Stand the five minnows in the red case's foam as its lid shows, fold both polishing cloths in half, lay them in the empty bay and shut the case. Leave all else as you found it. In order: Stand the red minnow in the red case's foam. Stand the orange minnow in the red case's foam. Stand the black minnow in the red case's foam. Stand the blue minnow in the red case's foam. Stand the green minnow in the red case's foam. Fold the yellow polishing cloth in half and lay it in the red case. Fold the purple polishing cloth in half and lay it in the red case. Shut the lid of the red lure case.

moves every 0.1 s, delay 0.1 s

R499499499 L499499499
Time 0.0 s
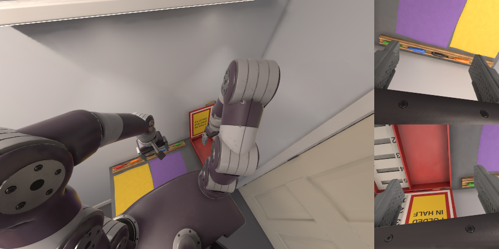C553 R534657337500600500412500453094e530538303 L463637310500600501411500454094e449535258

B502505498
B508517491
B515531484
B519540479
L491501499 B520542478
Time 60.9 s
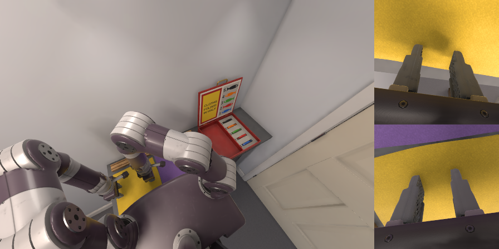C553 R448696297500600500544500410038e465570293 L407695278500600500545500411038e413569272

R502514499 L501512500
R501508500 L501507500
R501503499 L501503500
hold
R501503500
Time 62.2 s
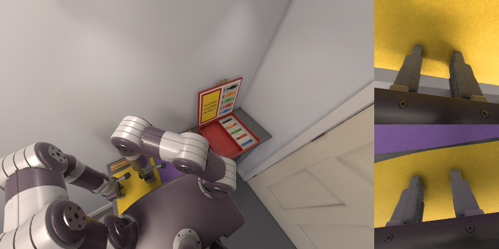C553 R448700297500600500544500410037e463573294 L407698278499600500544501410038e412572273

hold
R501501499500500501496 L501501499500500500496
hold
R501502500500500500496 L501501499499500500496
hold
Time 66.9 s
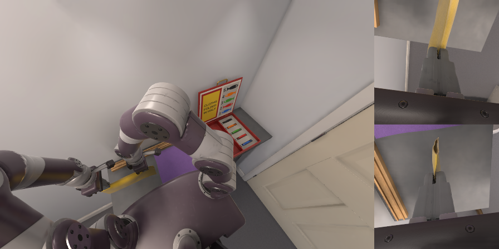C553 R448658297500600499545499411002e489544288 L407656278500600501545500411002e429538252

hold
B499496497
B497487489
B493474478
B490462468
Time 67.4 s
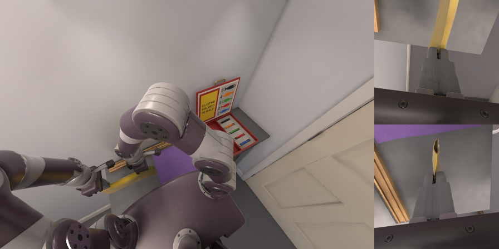C553 R449658297501600500545499411002e489544288 L408657279501600501545500411002e430538252

B487451460
B485443453
B483439449
B482437446
B482437447
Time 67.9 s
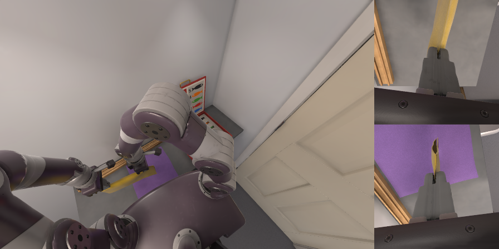C553 R449658297500600499545499411002e489544288 L407656278500600500545500411002e430538252

B483440450
B484445454
B487453460
B490463469
B494475480
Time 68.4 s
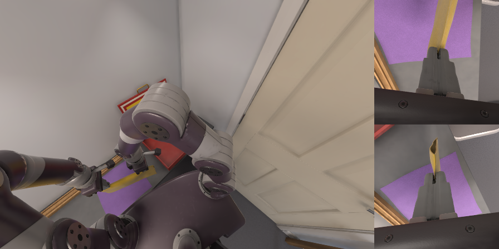C553 R448658297500600499545499411002e487544287 L406656278500600500545500411002e427538252

B497488490
hold
hold
hold
hold
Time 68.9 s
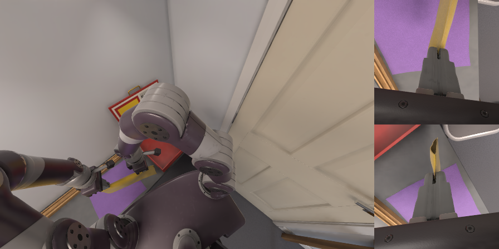C553 R449658297501600499545499411002e490544288 L408656278500600501545500411002e430538253

hold
hold
hold
hold
R502500501500505500500 L499500506500505500500
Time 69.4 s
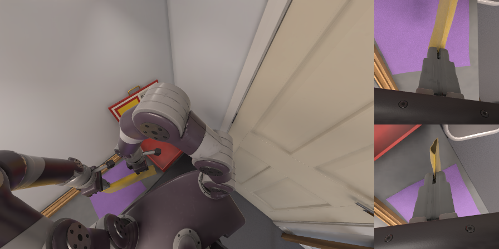C553 R448658297500600499545499411002e489544288 L407656278500600501545500411002e429538252

R504500502501510501500 L499500515499510501500
R506501504501516501500 L498501525499515501500
R507502505500520500500 L497502533500520500500
R506502506499523500500 L497503539501523500500
R504502505500524500500 L498503542501524500500
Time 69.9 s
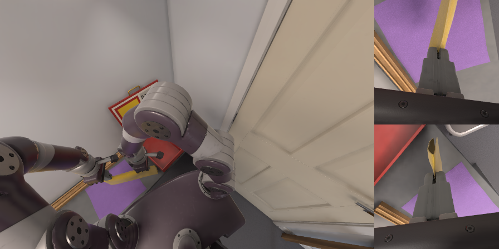C553 R450659299499600500521500402002e489544289 L406657290500600499522499402002e427540259

R503502505500524500500 L500503542501525500500
R502502504500524500500 L502503541500525500500
R500502504500524500500 L504502542501525500500
R498502505500524500500 L506502543501525500500
R497502506500524500500 L507503542501525499500
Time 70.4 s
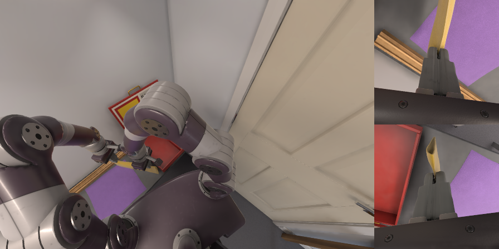C553 R450660302500600500473500404002e489545290 L406659314499600499473499404002e425548275

R495502506500524500500 L508503540501524499500
R494502506500523500500 L510502538501523500500
R494502505500521500500 L511502534501522500500
R495501504500516500500 L509501527501518500500
R496500503500511501500 L507501518501512500500
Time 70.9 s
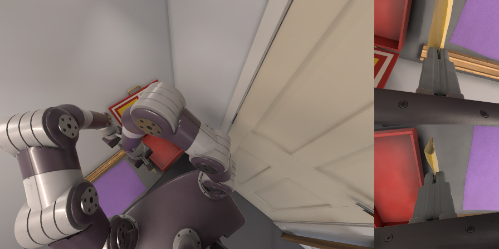C553 R447662305500600500439500421002e486547292 L411660332500600500439500421002e427555285

R498500501500506501500 L504500508500506500500
L502499502
hold
hold
R501499500
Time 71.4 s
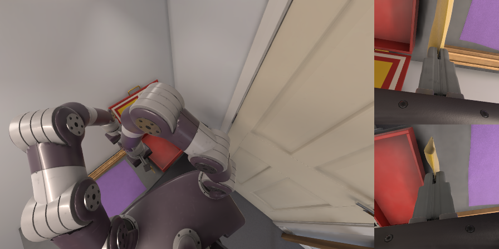C553 R446662305500600500434500424002e485547293 L412660335500600500434500424002e427556287

hold
hold
R502499500
hold
hold
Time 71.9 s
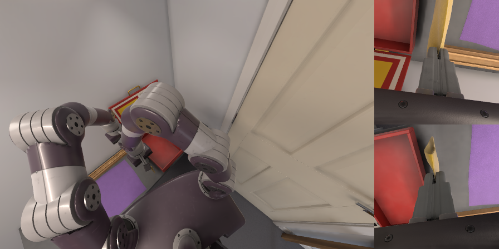C553 R447662306500600500434500424002e486547293 L412660335500600500435499424002e427556287

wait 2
R508505506 L507505507501500500500
R515511513500500499500 L514511514
R519515519 L519515520
R521516521 L521516522
R521517522501500500500 L521516521
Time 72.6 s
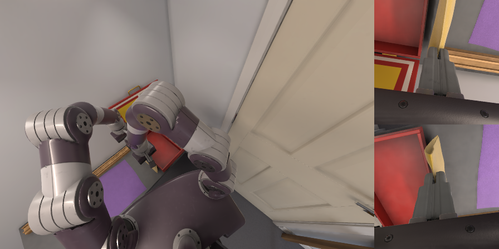C553 R452667312500600499435500424002e485549298 L417665341500600500435500424002e430562293

R520517521 L520516520
R519517520 L519517520
R519517520 L519518520
R518517520 L518518519
R517517519 L517517518
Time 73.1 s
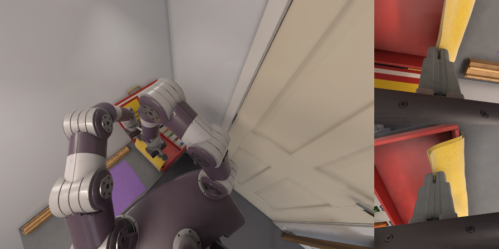C553 R462676322500600499435500424002e485554308 L427675352500600500435500424002e435572302

R516517517 L515517517
R515517516 L514517515
R514517514 L513516514
R513517513 L512516513
R511515513 L511516512
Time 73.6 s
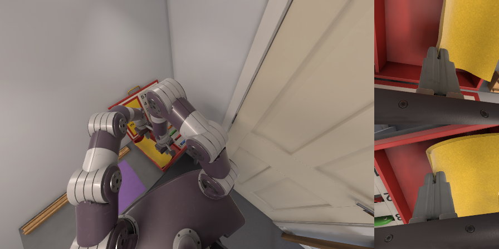C553 R470686331500600500435500424002e486561318 L435684361500600500435500424002e439584308

R511515511 L510516511
R510515510 L510514510
R509514510 L509514509
R508513509 L508513509
R507511508 L507511508
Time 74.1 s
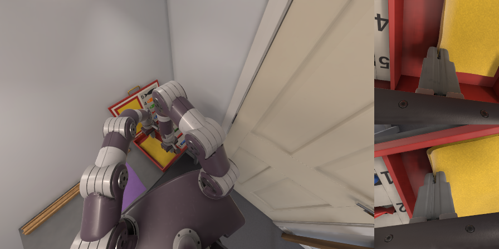C553 R475694337500600500435500424002e486568325 L440692366500600500435500424002e442594311

R505507504 L505507504
R502502500501500500517 L502502500501500500517
hold
L499499498
hold
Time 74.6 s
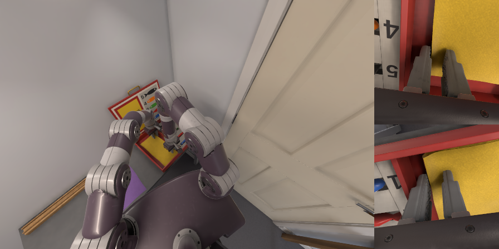C553 R477697339500600500435500424019e487570327 L441695368500600501435500424019e443597312

hold
hold
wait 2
R499499498
hold
hold
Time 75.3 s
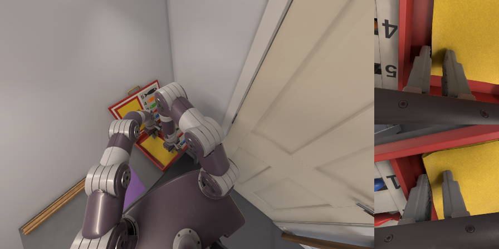C553 R476697338500600500435500424019e486570326 L441695368500600501435500424019e442597312

hold
R500488499 L500487498499501500500
R499475497499500500500 L498475496
R495464492499498500500 L492463489500497500500
R490460485500493500500 L483460477500492500500
R481468476500487500500 L469467460500487500500
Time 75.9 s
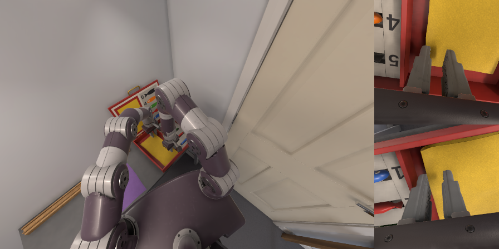C554 R475686336500600500436500423019e489559319 L439684365500600500436500423019e440583307

R473481468500482500520 L458480445499483500520
R468489464499479500500 L452488437499479500500
R466492464499478500500 L452491434499478500500
R466495466500477500500 L455494433499477500500
R467497470500476500500 L458497434499476501500
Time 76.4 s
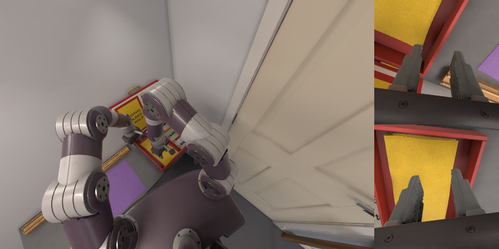C553 R462678323500600500462500408039e485555308 L419676340500600501462501408039e430566296

R469500476499475500500 L462500438498475501500
R470502481499474501500 L466502442498474501500
R470504484499474501500 L471503445499474501500
R469504485499474501500 L474504445499474501500
R468504485500475501500 L476504447499474501500
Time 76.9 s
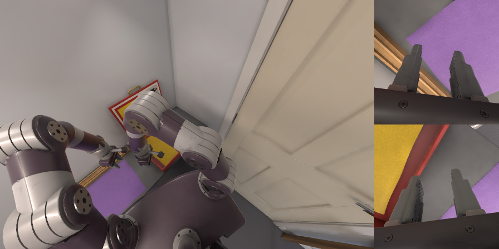C553 R444679311501600500511500401039e474559298 L399677306500600501510501401039e415557278

R467504485500474501500 L477504447499474501500
R465504484500474501500 L479504447499474501500
R464504484500474501500 L481504448499475501500
R463504484500475500500 L483504450499475500500
R465504484500477500500 L485504455499477500500
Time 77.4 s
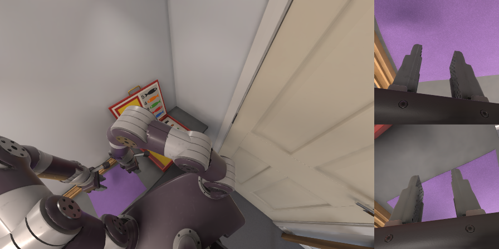C553 R426681303501600500554500416039e465567293 L387679279500600501554500416039e404556264

R472503487499482501500 L489503466499482501500
R481502491499488501500 L494501476499487501500
R491500496500494501500 L498500487
hold
hold
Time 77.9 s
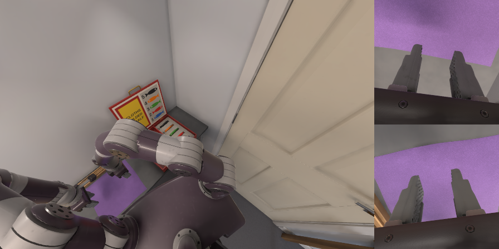C553 R415683298501600500573499431039e461572291 L383681266500600500572500431039e400557258

R501500500
hold
hold
L501499500
R502499500
L502499500
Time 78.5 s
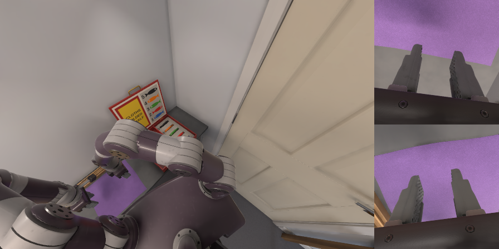C553 R415683298501600500573500431039e461572291 L383681266500600500572500431039e400557258

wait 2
L501499500
R501504499 L500504500
R501512499 L499512500
R500522498500501501500 L498522500
R499528498 L497528500
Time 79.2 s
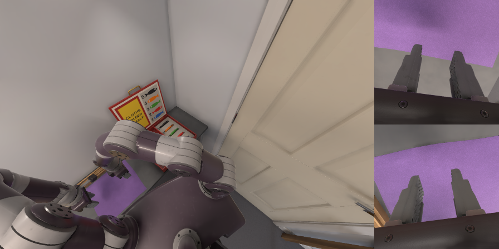C553 R415686298501600500573499431039e459576291 L382685266500600500572500431039e396561260

R499528498500501501500 L498529499
R500524499 L500524499
R501518499 L501518499
R502511500 L501511499
R501505500 L501506499
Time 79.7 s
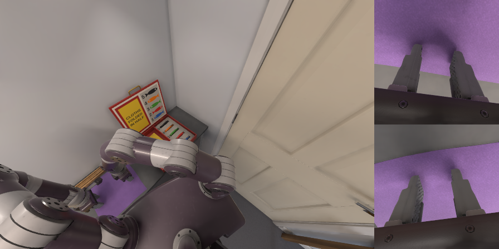C553 R415699298500600500572500430039e456584291 L381697266500600500572500431039e391571262

R501502500
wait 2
L501501500
R501501499
R501502499
hold
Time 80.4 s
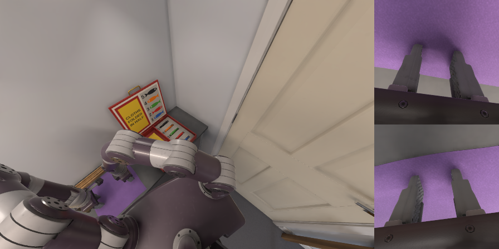C553 R414700298500600500572500430039e455585291 L381698266500600500572500431039e390572262

hold
hold
R501503500
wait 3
R501502499
R501502499500500500496 L501501500499500500496
hold
R501502500500500501496
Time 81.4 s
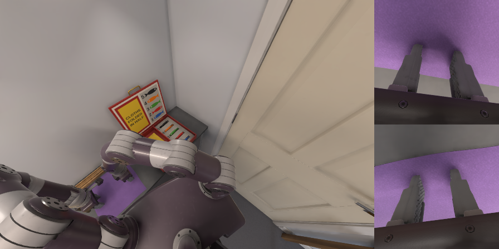C553 R414700298500600500572500430036e455586291 L380698267500600500572500431036e390572262

L502501499499500500496
R501503500500500501496
L502502499500500499496
R500502500500500500496 L502501499500500499500
L502501499500500499496
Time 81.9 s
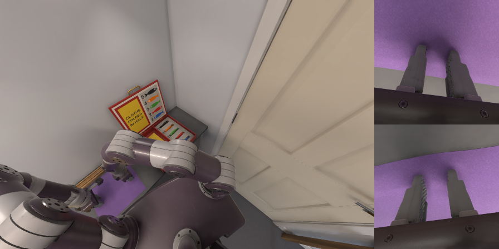C553 R414700298500600500572500430027e455586292 L380698267499600500572501431029e390572262

R500502501500500501496 L502502499
L502502499499500500496
R501502500500500500496
L502501499499500499496
R501503500501500500496
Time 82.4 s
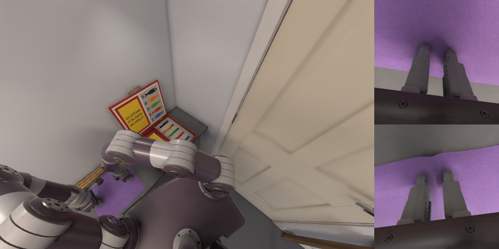C553 R414700298500600500572500430020e455586292 L380698267499600500572501430019e391572262

L502501499500500500496
R501502500500500501496 L502502499500500500500
L503502499500500499496
R501502500500500500496
L502501499500500499497
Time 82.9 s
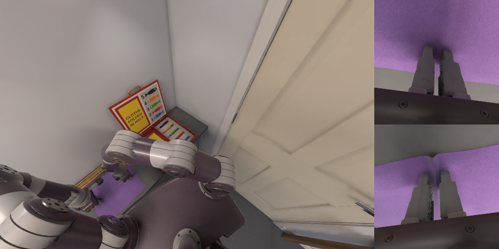C553 R414700298500600500572500430011e455586291 L380698267499600500572500430013e391572262

R501503501500500501497
R501503500500500501500 L502502499500500500497
R501502500500500500497
L502502499499500499497
L502501499
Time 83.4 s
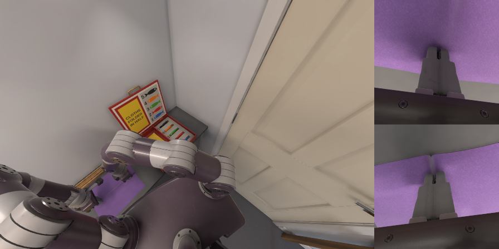C553 R414700298500600500572500430002e455586291 L380698267500600500572500430000e390572262

R501503501
R501503501500500501497
hold
hold
R501503501500500500505 L502496500
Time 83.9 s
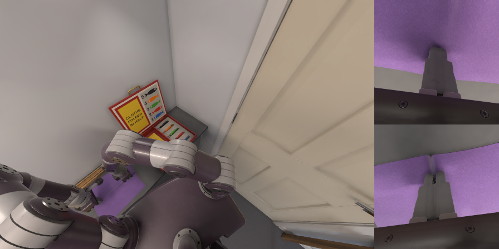C553 R414700298499600500571500430002e455585292 L380698267500600500572500430000e391572262

L502491500500499500539
L503492501
L504496501500500500500
L503498501
L502500501
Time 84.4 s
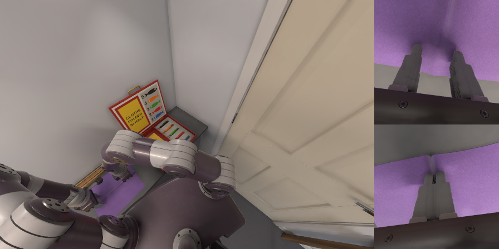C553 R414700298500600500571500430002e455585292 L382696267500600500572500431039e392570262

L501503500
L501506500
L501507500
L501505500
L501503500
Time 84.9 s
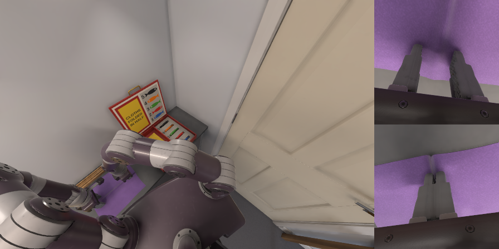C553 R414700298500600500571500430002e455585292 L382698267500600500572500431039e391572263

L501502500
hold
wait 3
L501502500500500500496
hold
L502503500499500499496
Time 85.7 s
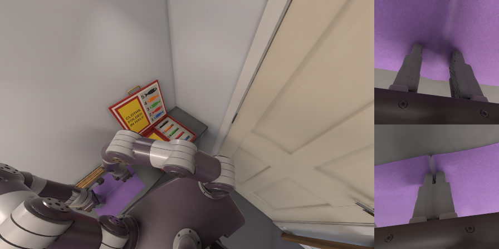C553 R414700298500600500571500430002e455586292 L381698267499600500572501431036e391572262

hold
L502502499500500500496
hold
L502502499499500499496
hold
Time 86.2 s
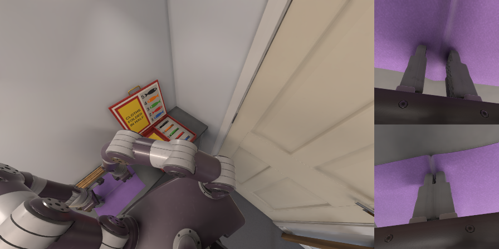C553 R414700298500600500571500430002e455586292 L381698267499600500572501431026e392572262

L502503500500500500496
L502503500500500500500
L502502499499500499496
hold
L502502500500500499496
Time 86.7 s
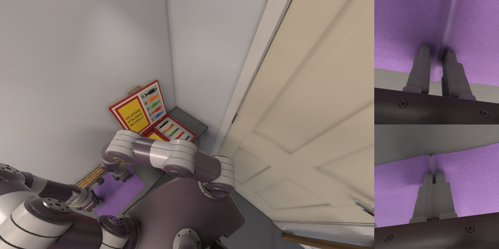C553 R414700298500600500571500430002e455586292 L381698267500600500572500431020e392572262

L502503499
L503503499500500500496
hold
L503502499499500499496
hold
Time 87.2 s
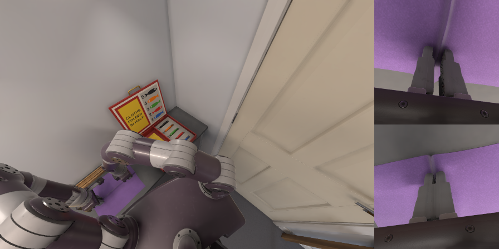C553 R414700298500600500571500430002e455586292 L381698267499600500572501431010e391572262

L502503500499500500497
L502503500500500500500
L502502499500500500497
hold
L502503500
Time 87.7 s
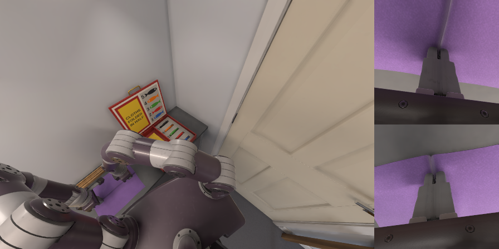C553 R414700298500600500571500430002e455586292 L381698267499600500572501431002e392572262

hold
hold
L502503500499500499505
hold
hold
hold
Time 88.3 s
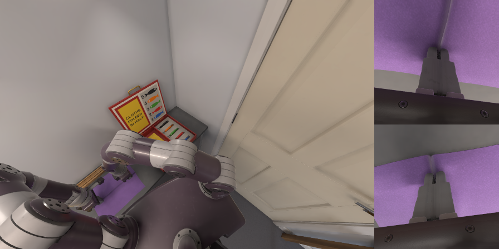C553 R414700298500600500571500430002e455586292 L381698267500600500572500431003e392573262

hold
R501491501 L502491499500502500500
R501479501501501500500 L502479500
R501465500 L501465500501502499500
R503457499 L502458499500501499500
R503453499 L502455499
